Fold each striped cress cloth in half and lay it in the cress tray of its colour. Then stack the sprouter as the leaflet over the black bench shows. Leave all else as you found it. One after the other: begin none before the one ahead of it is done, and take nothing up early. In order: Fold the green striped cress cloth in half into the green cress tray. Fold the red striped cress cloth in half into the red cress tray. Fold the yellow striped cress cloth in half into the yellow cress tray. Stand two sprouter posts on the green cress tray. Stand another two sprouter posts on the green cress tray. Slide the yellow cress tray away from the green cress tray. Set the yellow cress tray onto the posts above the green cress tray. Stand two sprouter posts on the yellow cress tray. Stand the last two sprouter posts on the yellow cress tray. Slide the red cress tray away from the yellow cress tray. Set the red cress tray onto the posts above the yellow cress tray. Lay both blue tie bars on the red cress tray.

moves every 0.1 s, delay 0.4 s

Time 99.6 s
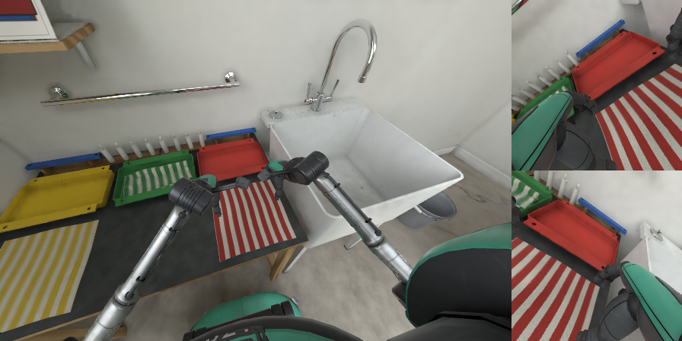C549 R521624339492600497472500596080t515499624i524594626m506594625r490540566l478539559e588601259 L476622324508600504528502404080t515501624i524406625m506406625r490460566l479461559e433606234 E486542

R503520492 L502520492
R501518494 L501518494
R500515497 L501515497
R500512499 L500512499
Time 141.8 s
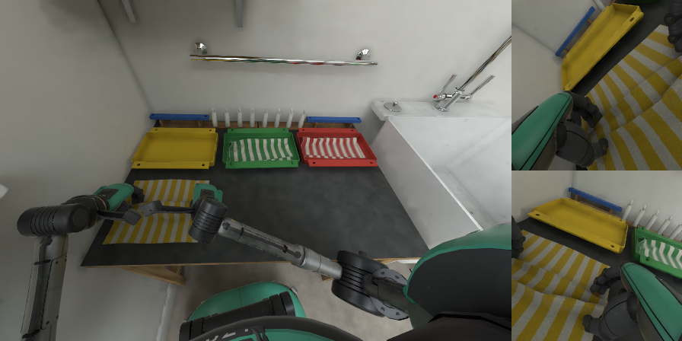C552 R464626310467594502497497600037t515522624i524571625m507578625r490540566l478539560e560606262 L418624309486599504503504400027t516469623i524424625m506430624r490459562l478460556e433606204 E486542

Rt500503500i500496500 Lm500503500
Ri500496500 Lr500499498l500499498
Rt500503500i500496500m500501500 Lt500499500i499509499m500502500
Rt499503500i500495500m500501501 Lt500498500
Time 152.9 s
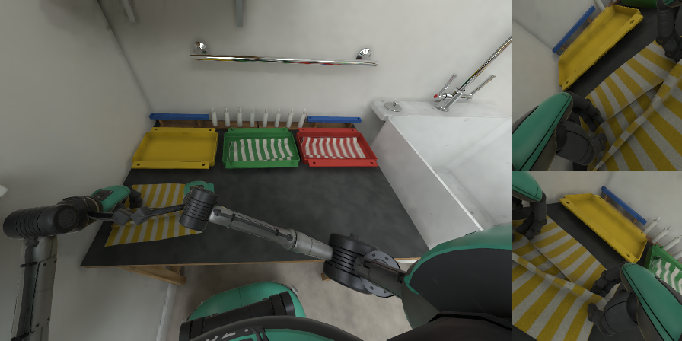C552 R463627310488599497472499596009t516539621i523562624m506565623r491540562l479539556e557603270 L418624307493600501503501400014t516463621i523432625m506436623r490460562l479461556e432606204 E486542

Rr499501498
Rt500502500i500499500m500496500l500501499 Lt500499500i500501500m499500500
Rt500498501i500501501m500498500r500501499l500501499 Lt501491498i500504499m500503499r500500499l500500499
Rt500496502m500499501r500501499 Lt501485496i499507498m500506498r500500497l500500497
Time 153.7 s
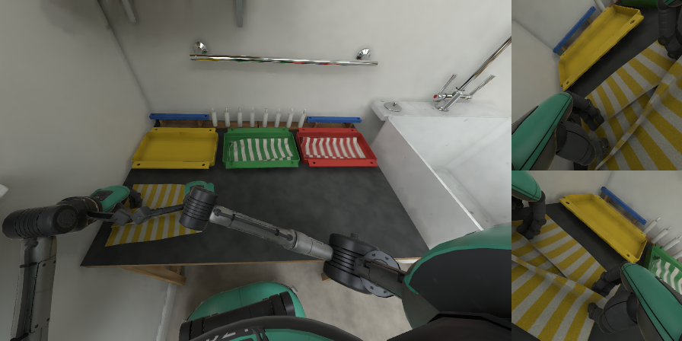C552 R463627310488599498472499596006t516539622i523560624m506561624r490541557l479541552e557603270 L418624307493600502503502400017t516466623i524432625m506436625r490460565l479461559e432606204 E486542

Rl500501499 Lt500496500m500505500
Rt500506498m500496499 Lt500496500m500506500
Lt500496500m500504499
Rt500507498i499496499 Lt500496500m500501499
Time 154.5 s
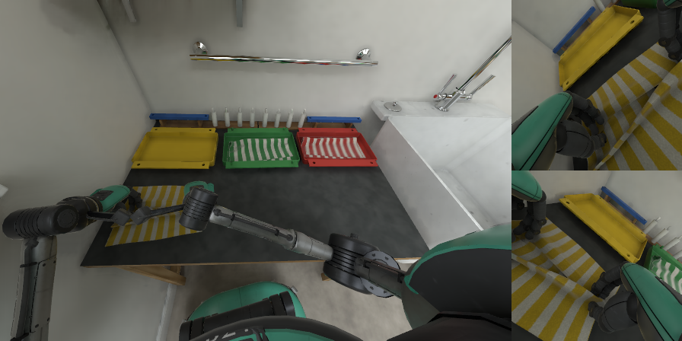C552 R463627310488599497472499596001t516542621i523558623m506558623r490543557l478542551e557603270 L418624307493600501503502400008t515460624i524433625m506442626r490460566l478461560e432606204 E486542

Ri499495499m500495498 Lt500496498i500502500m500503499r500500499
Lt501488496i499508499m499508498r500500497l500499498
Rm500494498 Lt502481493i499511498m499511496l501500497
Ri500494498 Lt502480492r500500497l501499497
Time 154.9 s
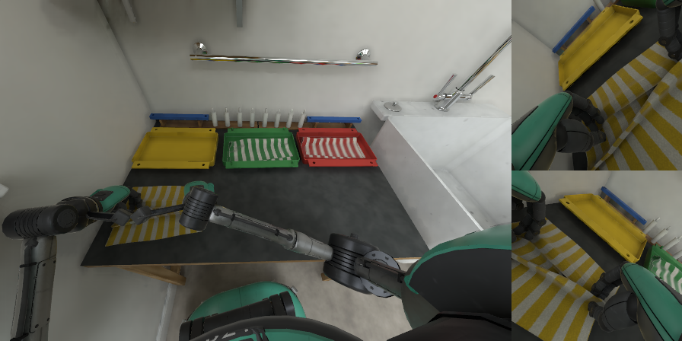C552 R463627310488599498472499596000t516542622i523557624m506558624r490544556l478542551e557603270 L418624306493600501503501400006t515457625i524432625m507441626r490460566l478461560e432606204 E486542

Li500506498m500511496r500500497l501499497
Rt500509497 Lt502481493r500500497
Lr500500497l500500498
Rt500510497 Lr500500497l500500498
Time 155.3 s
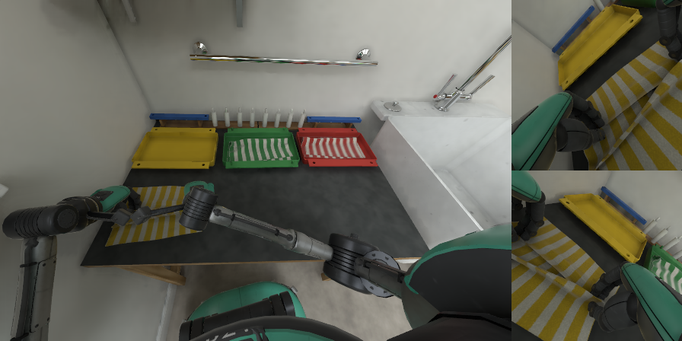C552 R463627310488599497472499596000t516542622i523557625m507557624r490544556l478542551e557603270 L418624306493600501503501400000t515454625i523439625m506444625r490460564l479461558e432606204 E486542

Rm499494498 Ll500500498
Li499506498r500499497l500499498
Ri499494498 L500502500t500484494i499505499m498510496r500499499l500500499
L500500500500500500500t500495497i499503499m499504497r500500502l500500502
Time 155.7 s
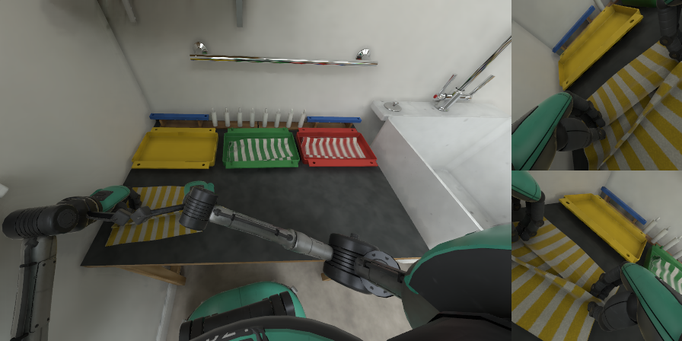C552 R463627310488599497472499596000t516542622i524557624m507557624r490544556l478542551e557603270 L418624307493600501503501400000t516454625i524439624m507444626r490460560l479460555e432606204 E486542

Rt500510496 L500499500501500500500t499508500i500501501m499498499r500501507l501501506
Ri498493498 L500497500t499512500i500500501m500496500r499501505l500501505
L500494499t498511499i500502501m500498500l500500503
Rm500493498 L500491499t499511499i500496500m500494500r500500502l500500502
L500489499t500507500m500494500
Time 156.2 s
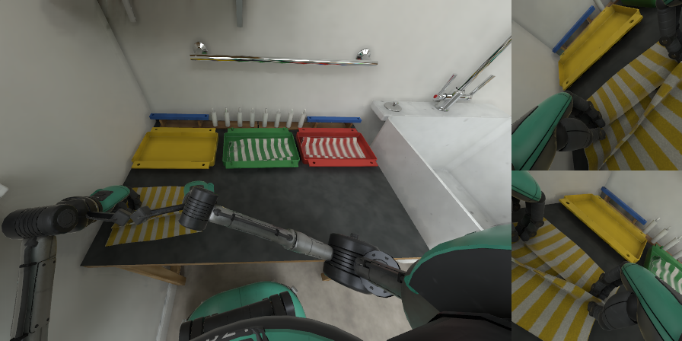C552 R463627310488599497472499596000t516542622i524557625m506557624r490544556l478542551e557603270 L418624306493600501503501400000t516455625i523440624m506444625r491460559l479460554e432606204 E486542

L500488500m500495500r500500502
Rt501511496i499493497 L499488500
L499489499
L500491498t500505500i500495500m500495500
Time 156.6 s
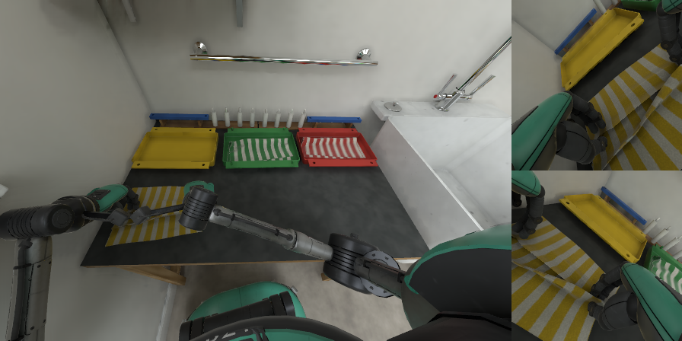C552 R463627310488599497472499596000t516542622i523557625m506557624r490544556l478542551e557603270 L418621306493600502503502400014t515468624i523439625m506439625r490460564l479460559e432606204 E486542

Rm499493497 L499491498t500510500i500489500m500490500
R501499500500500500500 L501499500500500500500t500515500i500485500m500485500
Lt500517500i500483500m500483500
R501500499 Lt500516500i500485500m500485500
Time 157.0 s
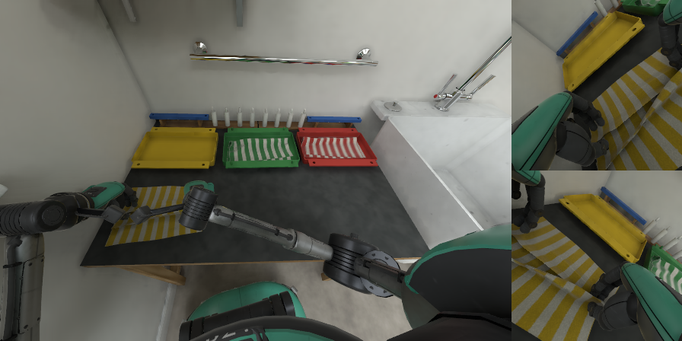C552 R464626310488599498472499596000t516542622i523556625m506556624r490544556l478542551e557602270 L419618305494600500503501400020t515471624i524436625m506435625r490460566l479460559e431606205 E486542

R500502500
hold
hold
hold
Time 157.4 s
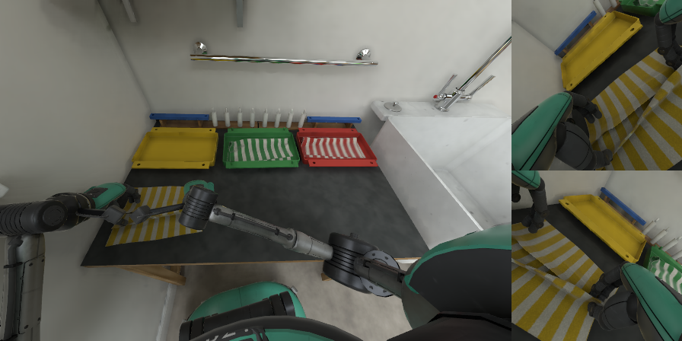C552 R464626310488599498472499596000t516542623i523556625m506556625r490544556l478542551e557602270 L419619305494600500503500400056t515488625i524418626m506417625r490460566l479460559e431606205 E486542

hold
E506499
E526497
E557494
E592490
E623487
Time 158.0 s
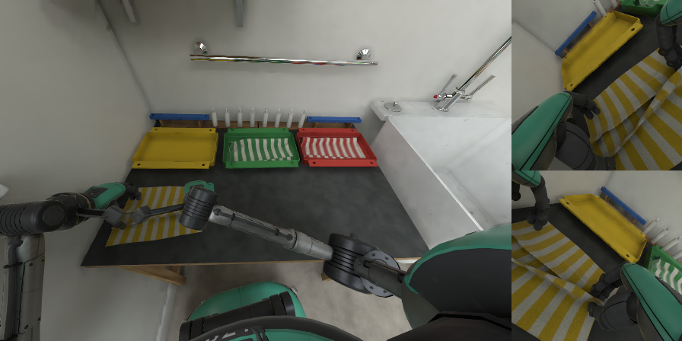C552 R463626310488599498472499596000t516542623i523556625m506556625r490544556l478542551e557602270 L419618305494600500503500400070t515496625i524411625m506411625r490460566l479460559e431606205 E486542

E644484
E652484
E646484
E627486
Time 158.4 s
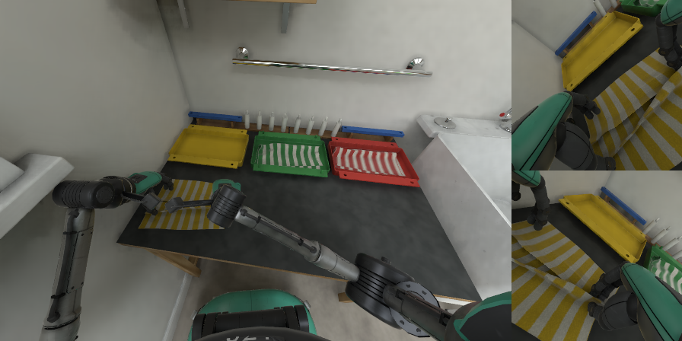C551 R483627317488599500494499600000t516542623i523556625m506556625r490544556l478542551e564603256 L438619322494600501480500402070t515496625i524411625m506411625r490460566l479460559e427606222 E499540

E597489
E560494
hold
hold
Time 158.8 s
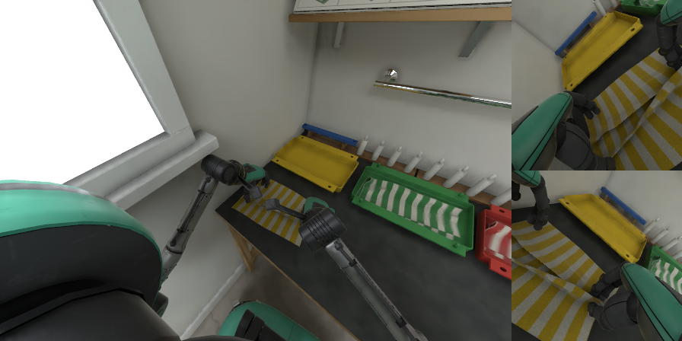C545 R534629312490599507552499585000t516542623i523556625m506556625r490544556l478542551e568605216 L501621342496600504428500431070t515496625i524411625m506411625r490460566l479460559e435608266 E534537

hold
hold
hold
hold
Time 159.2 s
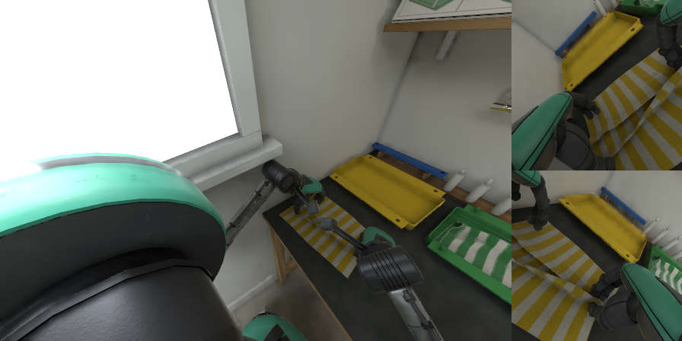C541 R555630301492599509573499569000t516542623i523556625m506556625r490544556l478542551e561606200 L530622338497600505412500452070t515496625i524411625m506411625r490460566l479460559e446609282 E550535

L499501500501500500500
L498503500
L497505499502500499500
L497505499502500499500
L498505499502500499500
L498504500502500500500
L499504500
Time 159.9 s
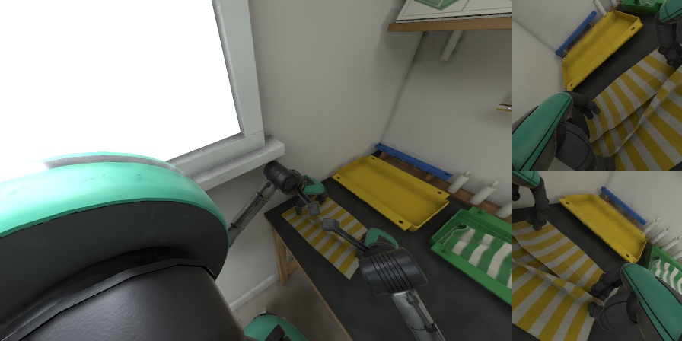C541 R555630300493599509573499568000t516541623i523556625m506556625r490544556l478542551e561606199 L530623338497600506412501453070t515496625i524411625m506411625r490460566l479460559e446609282 E550535

L499505500
L500506499
L500506500
L500506500
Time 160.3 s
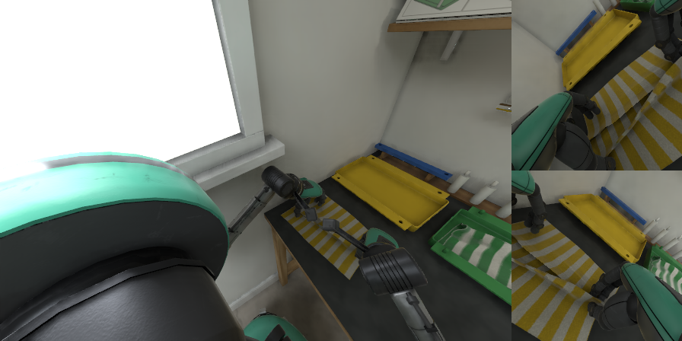C541 R555630300493599509573499568000t516542623i523556625m506556625r490544556l478542551e561606199 L529625338498600509412503453070t515496625i524411625m506411625r490460566l479460559e444609280 E550535

L500506500
hold
hold
Lt501499500
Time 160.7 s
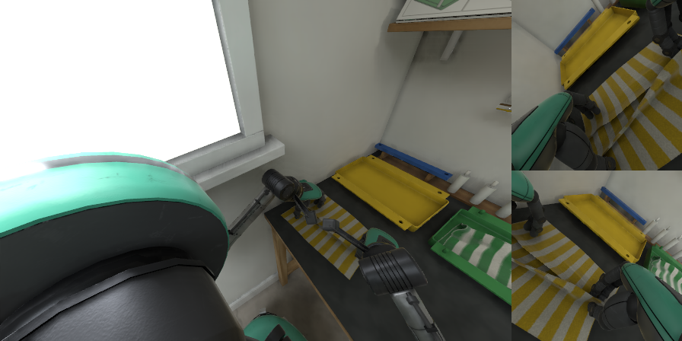C541 R555630300493599509573499568000t516542623i523556625m506556625r490544556l478542551e561606199 L529627338498600509412503453070t515496625i524411625m506411625r490460566l479460559e443609279 E550535

Lt501497500i500502500m500502500
hold
Lt501490500i500505500m500505499r500499498l500500499
Lt502482500i500508500m500508499r500500497l500500497
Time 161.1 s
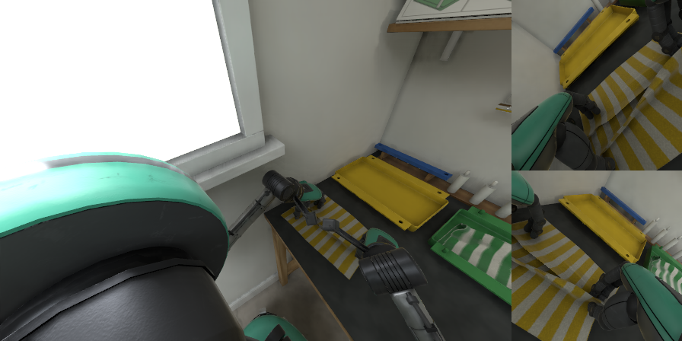C541 R555630301493599509573499568000t516542623i523556625m506556625r490544556l478542551e561606199 L529628338498600509412503453070t514496624i524411625m506411625r490460566l479460559e443609279 E550535

Lt502480499i499509500m500509499r500500497
Lt502480499i499508500m500507500r500500497l501499497
Lt502481498i500508499m500507499r500500497
Lt501487499i500507499m500505500r500500497l501499498
Lt501491499l500500498
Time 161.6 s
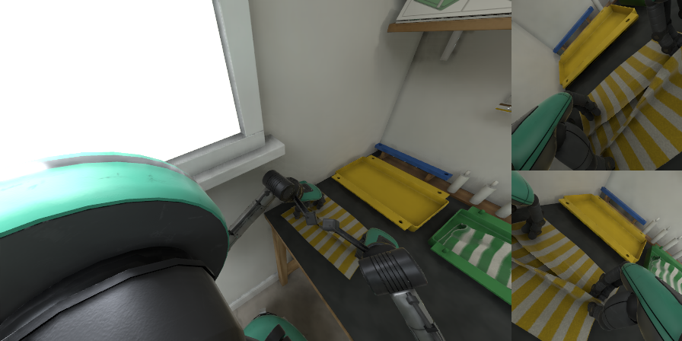C541 R555630301493599509573499568000t516542623i523556625m506556625r490544556l478542551e561606199 L529628338498600509412502453064t514494624i524415625m506416624r490460564l479460558e443609279 E550535

Lt501496500i500501500m500500501r500499500l501500500
Lt501502500i500496501m500496501r500500502l501501503
Lt501505501i501494501m500495501r500499505l500501504
Lt501506500
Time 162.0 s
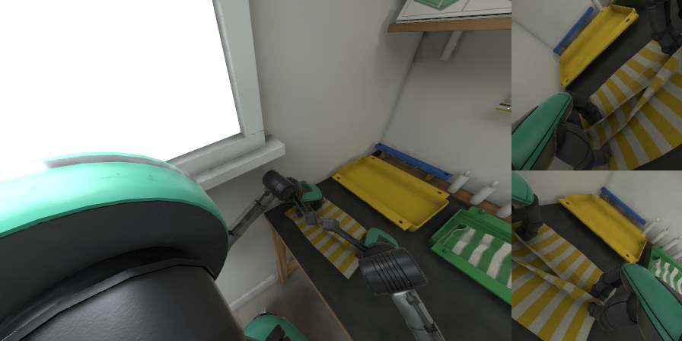C541 R555630301493599509573499568000t516542623i523556625m506556625r490544556l478542551e561606199 L529628338498600509412502453040t515480624i523425625m506426624r490460560l479459555e443609279 E550535

Li501496500m500498500r500499503
Lt501506500i500497500m500499500r500500502l500500502
Lt501506501m500499500
Lt501502501i500501500m500502500
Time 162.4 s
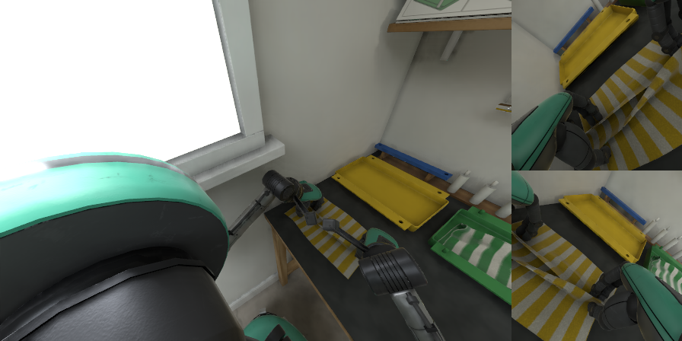C541 R555630301493599509573499568000t516542623i523556625m506556625r490544556l478542551e561606199 L529628338498600509412503453043t515481624i523424625m506423625r490460562l479460557e443609279 E550535

Lt501497501i500503500
Lt501491499i500506499m500505499r500500498l500500498
Lt501486498i499508499m500506499r500500497
Lt501490498i499505499m500504499l501500497
Lt502486498i500505500m500505500r500500497
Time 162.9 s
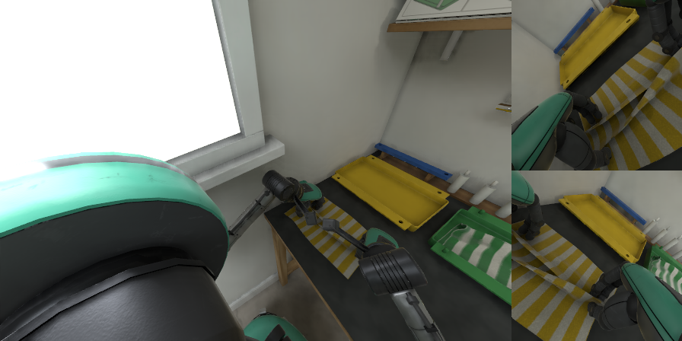C541 R555630301493599509573499568000t516542623i523556625m506556625r490544556l478542551e561606199 L530628338498600510412503453047t515483624i524421625m506421625r490459566l479460560e443609279 E550535

Lt501492499m500503500r500500497l501499498
Lt502487497i500505499m500505499l500500498
Lt501493499i500505500r500500497l500500498
Lt500498500i500503500m500502500l500500498
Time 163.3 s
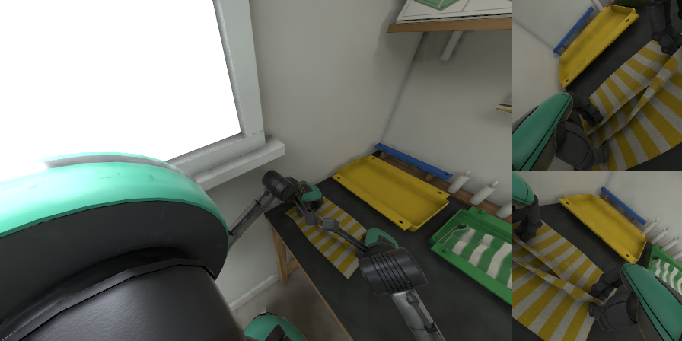C541 R555630301493599509573499568000t516542623i523556625m506556625r490544556l478542551e561606199 L529628338498600509412503453033t514476623i523429624m506428624r490459563l479460557e443609279 E550535

Lt499503502i500502501m500500501r500499497l500499498
Lt499504502
Lt499504501r499499500
Lr499500502l500500501
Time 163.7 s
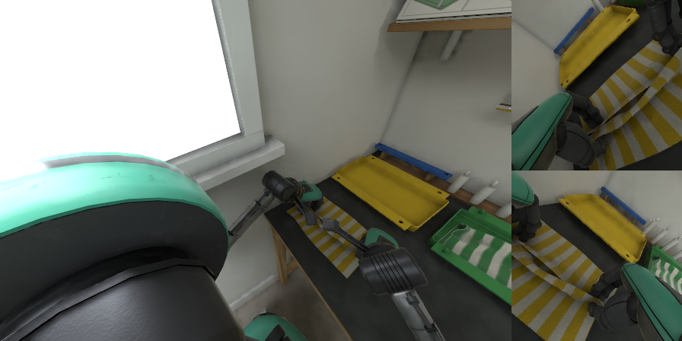C541 R555630300493599509573499568000t516541623i523556625m506556625r490544556l478542551e561606199 L529628338499600510412503453018t516465621i523432624m506433623r490459560l479460555e443609278 E550535

Lt500503501r500500503l500501503
L498503499m500500501r500501504
L497503498t500502501r500500502
L496503498t500505501i500499500m500499501r500500502l501500502
